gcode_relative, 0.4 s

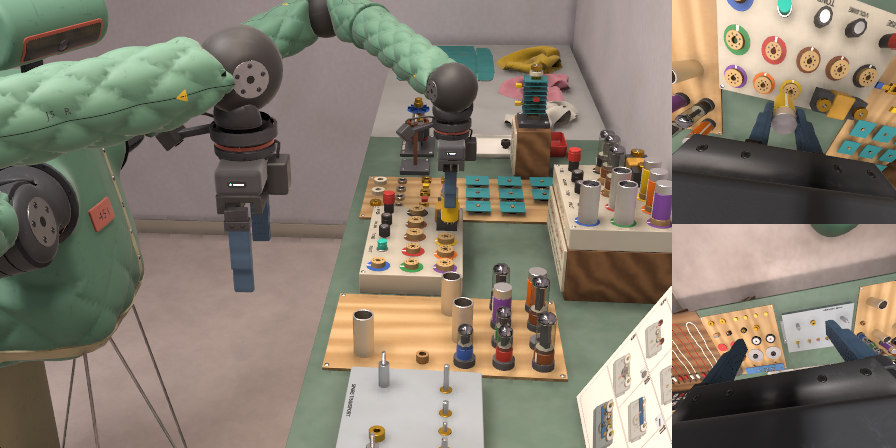R 507 -539 347, 0 0 -100, 0 100 0, 110. L 755 120 131, 1 0 -100, 4 100 0, 29. Base. Camera 676 -1408 793, -8 90 -42, 100 7 -3

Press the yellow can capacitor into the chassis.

T1 G91 G1 X0.6 Y-0.9 Z-0.7
T2 G91 G1 X-2.4 Y5.5 Z-19.7 A0.3 B0.2 C-0.5 S1.2
